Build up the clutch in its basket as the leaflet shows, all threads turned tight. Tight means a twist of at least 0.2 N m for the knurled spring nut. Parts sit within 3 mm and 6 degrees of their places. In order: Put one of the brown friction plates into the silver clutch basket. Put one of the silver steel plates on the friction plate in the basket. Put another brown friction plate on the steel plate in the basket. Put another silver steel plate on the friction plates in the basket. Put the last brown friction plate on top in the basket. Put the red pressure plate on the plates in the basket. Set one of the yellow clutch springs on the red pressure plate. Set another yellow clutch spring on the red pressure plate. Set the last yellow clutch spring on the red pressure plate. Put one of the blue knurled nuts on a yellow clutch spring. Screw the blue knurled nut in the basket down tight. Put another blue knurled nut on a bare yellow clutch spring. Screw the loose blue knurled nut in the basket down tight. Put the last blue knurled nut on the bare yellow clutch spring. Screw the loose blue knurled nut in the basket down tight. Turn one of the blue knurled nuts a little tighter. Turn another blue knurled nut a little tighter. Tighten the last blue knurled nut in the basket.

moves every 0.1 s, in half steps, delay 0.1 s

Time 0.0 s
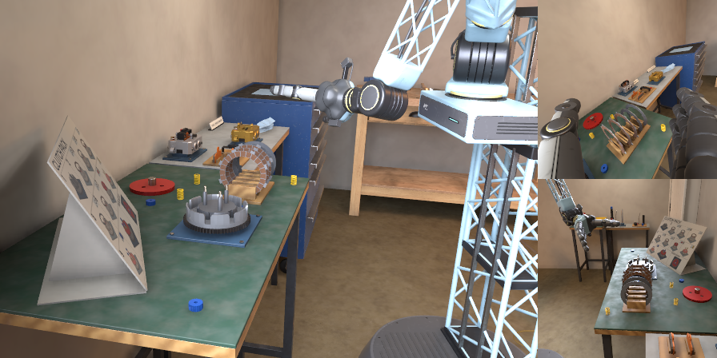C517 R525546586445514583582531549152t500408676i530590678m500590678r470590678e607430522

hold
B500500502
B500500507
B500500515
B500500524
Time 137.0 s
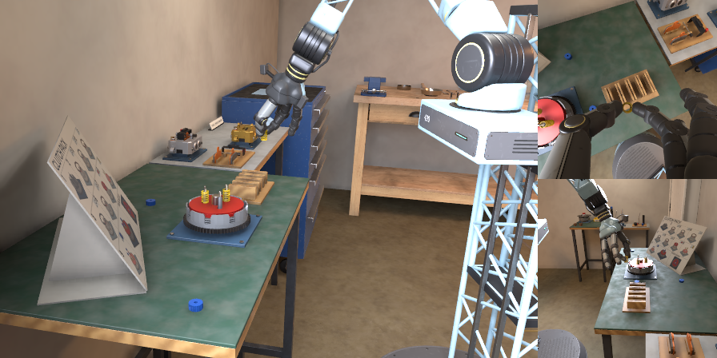C517 R495567596460586530560500580013t500481675i530594676m500517678r470594676e584428634

R446470393500500500500e428500449
R448474390e425506449
R451480387e422512446
R454488386e419518444
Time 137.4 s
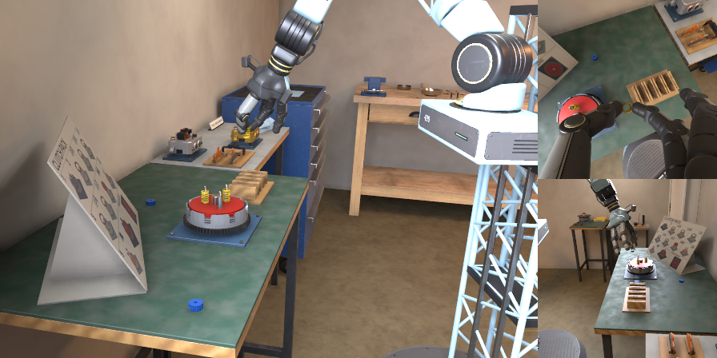C517 R485562573460587530560500580013t500481675i530594676m500517678r470594677e569429623

R458498385e416526441
R462510383499500501500e412534440
R467526387e409542437
R473546395e409552437
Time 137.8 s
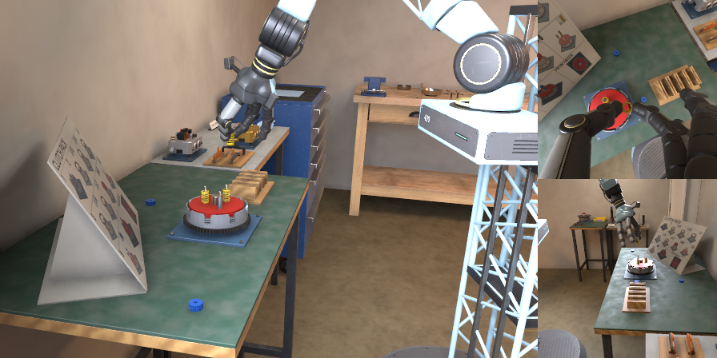C517 R477564549460587530560500580013t500481675i530594676m500517678r470594677e550436610

R481562416e417558442
R488572444e431560460
R495570469
R499562489
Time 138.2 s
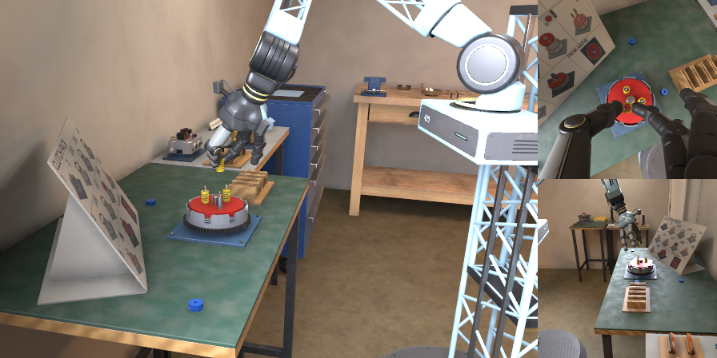C517 R474578536460587530560500580013t500481675i530594676m500517678r470594677e535447601

R500542497
R501520501
R501504501500502500500
hold
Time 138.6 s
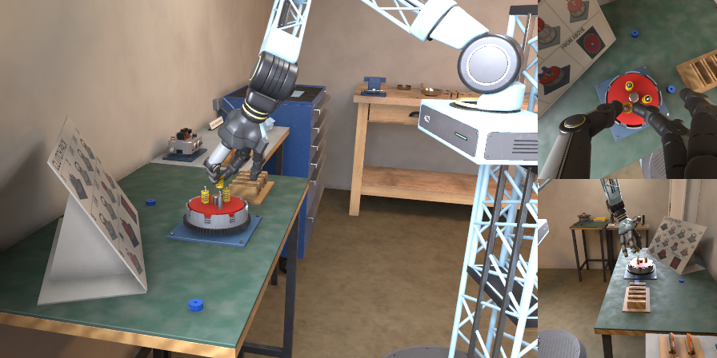C517 R474584536460586530560500580013t500481675i530594676m500517678r470594677e532451600

hold
R500502500
R501506499
R503510497
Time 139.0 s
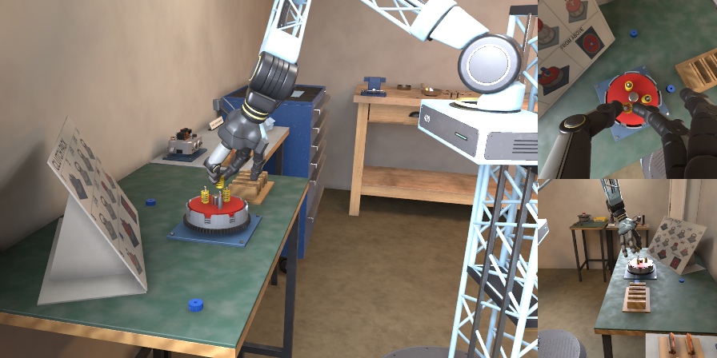C517 R474584535460586531561500579013t500481675i530594676m500517678r470594677e532451600

R501510499
R503510500
R500512500
R500512500
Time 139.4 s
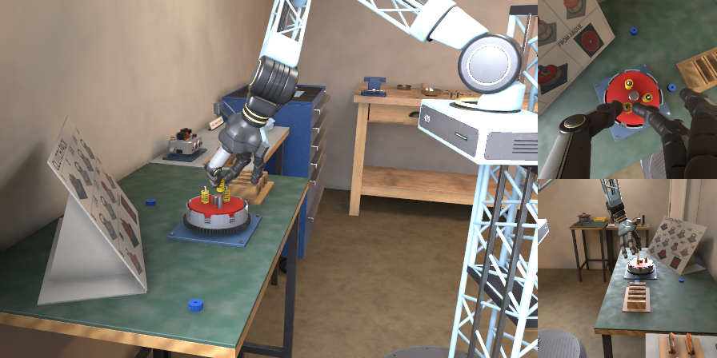C517 R474586535460586531561500579013t500481675i530594676m500517678r470594677e531453599

R500512500
R501512499
R501512499
R500510500
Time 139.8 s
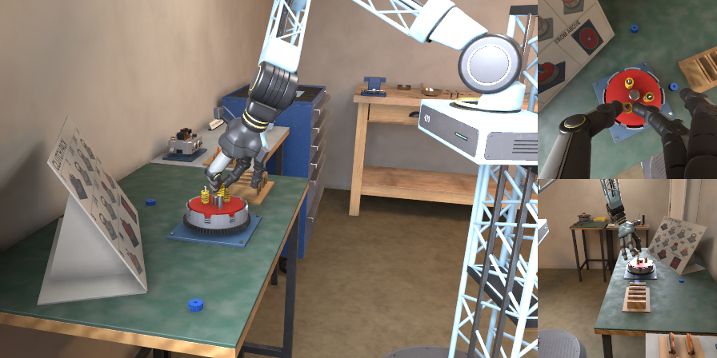C517 R474589535460587531561500579013t500481675i530594676m500517678r470594677e529455599

R500510500
R500512500e493514505
R500512500
R500512500
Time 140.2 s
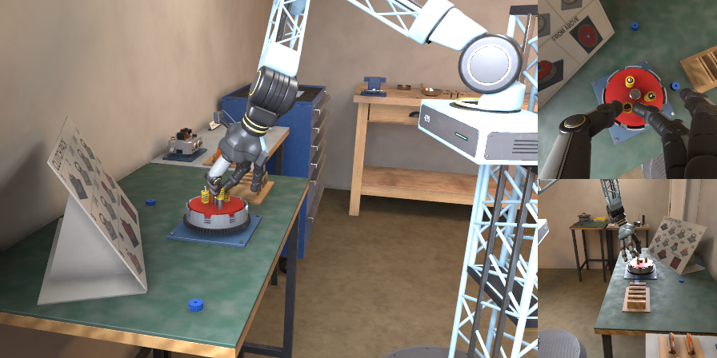C517 R474592535460586531561500579013t500481675i530594676m500517678r470594677e528457599

R500512500
R500512500
R500512500
R500510500
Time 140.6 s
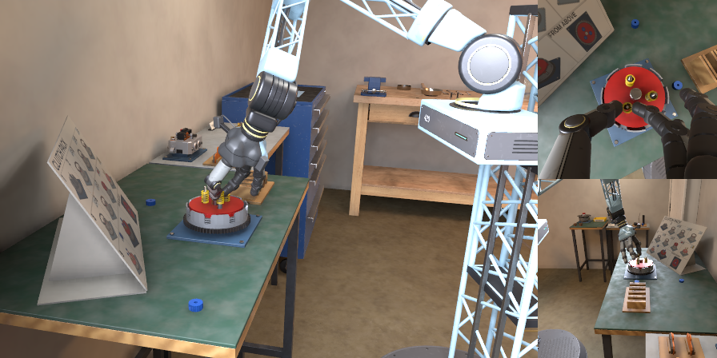C517 R474594535460586531561500579013t500481675i530594676m500517678r470594677e527459599

R500510500
R500512500
R501512501
R501510501
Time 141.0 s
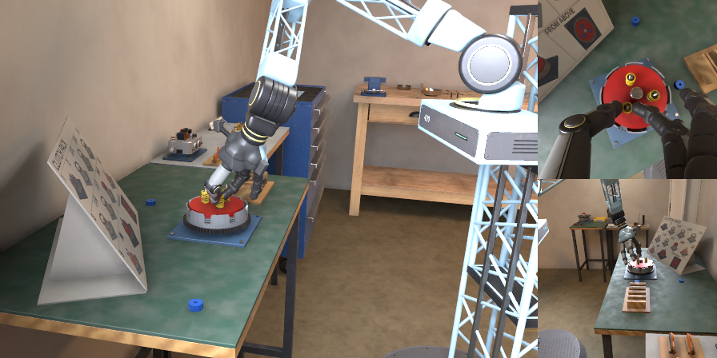C517 R474596535460586531561500579013t500481675i530594676m500517678r470594677e526461599

hold
hold
R500502500t500505498m500491497
Rt500502499m500497499
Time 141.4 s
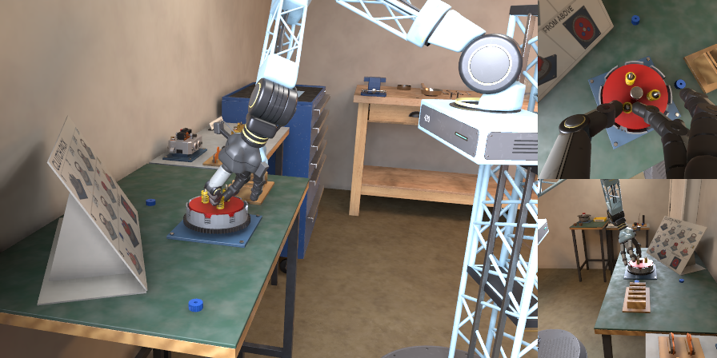C517 R474597535460586531561500579013t500481675i530594676m500517678r470594677e526461599

Rt500499500m500501500
hold
Rt500499500m500501500
Rt500499500
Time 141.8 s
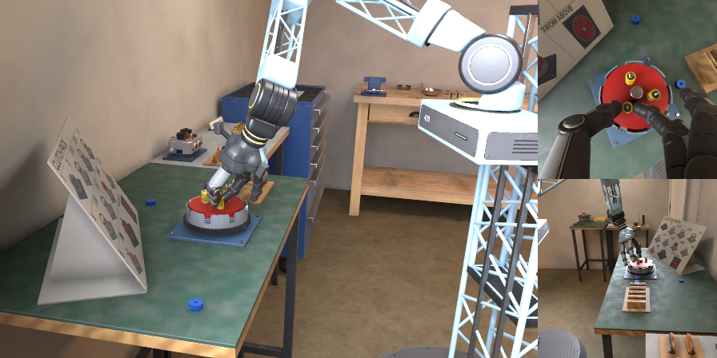C517 R474597535460586531561500579016t500479676i530594676m500519678r470594677e526461599

Rt500497500i500504498m500503500r500504498
Rt500493500i500512495m500506500r500511494
Rt500491500i500519490m500509500r500519490
Ri500516490r500520488
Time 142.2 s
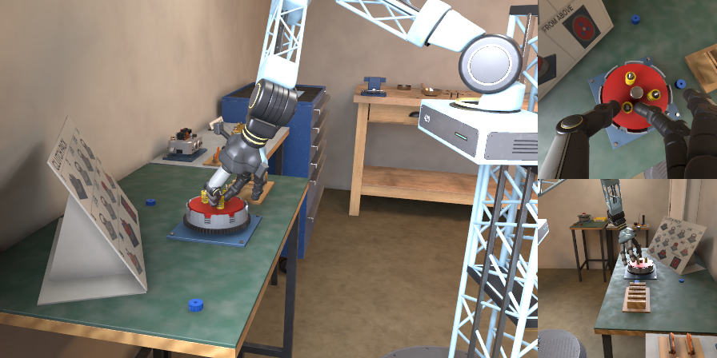C517 R474597535460586531561500579027t500474676i530605671m500524678r470605671e526461599

Ri500516489r500516489
Ri500512491m500502500r500507494
R500496500t500499500i500509493r500505496
R500468500500498500500r500506495
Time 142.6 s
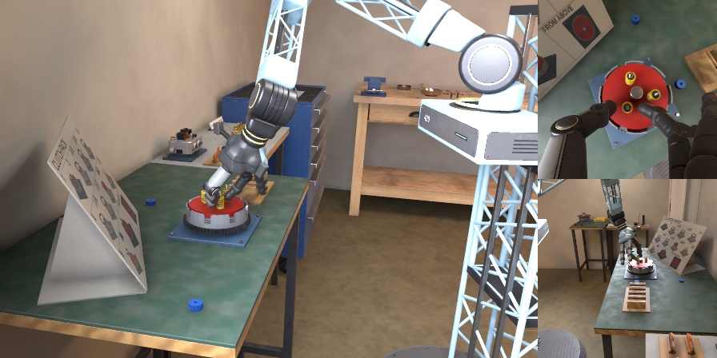C517 R474597535460586531561500579036t500470676i530622659m500529678r470620661e526461599

R501438501500494497500i500503498e530454511
R503428511505478488500e542444522
R503438521511460478500e547448528
R502450528513450474500e547456534
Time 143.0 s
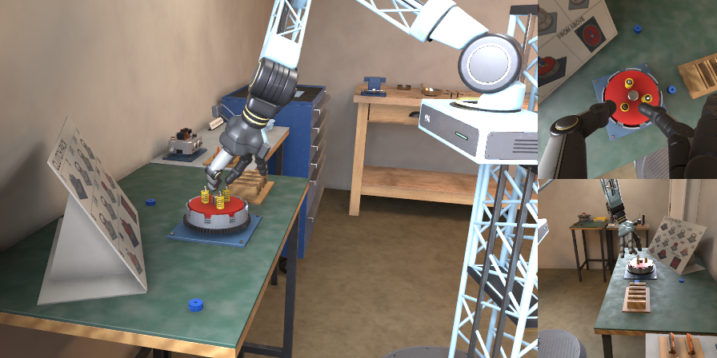C517 R475584537462588528548492588036t500469676i530623658m500529678r470623658e534450602

R504466538511448472500i500502498e544470544
R507484546508448473500e540484552
R506498553508448473500e536496556
R507506555506448473500e532508561
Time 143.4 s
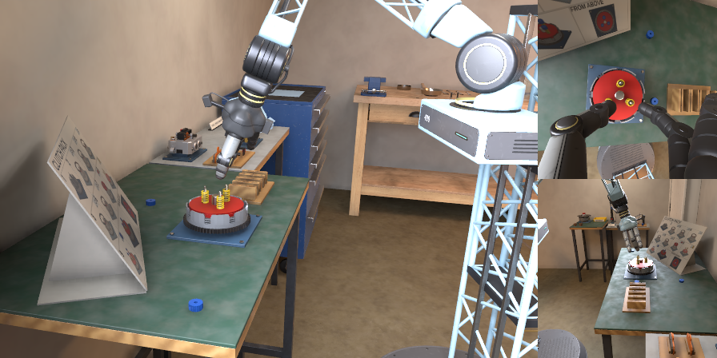C517 R476580546470593522510480598036t500469676i530623659m500529678r470623658e542446612

R509514559504448474500e531518565
R509522562501448474500
R509530562500448476500
R509536559499446477500
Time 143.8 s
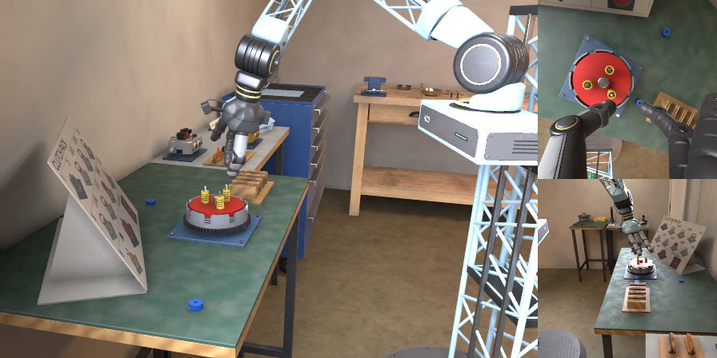C517 R478584558481597514470480593036t500469676i530623659m500529678r470623658e548451625

R508540558497446479500
R509544556497444479500e515556564
R509550553496442480500e514564563
R507554549496440483500e510568555
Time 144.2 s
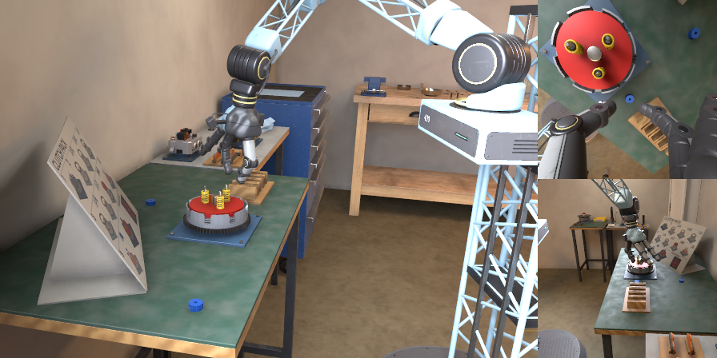C517 R480593569491599506433489573036t500469676i530623659m500529678r470623658e551462638

R505558539495442485500
R503556527497448489500
R502552515497460495500
R502538507498476496500
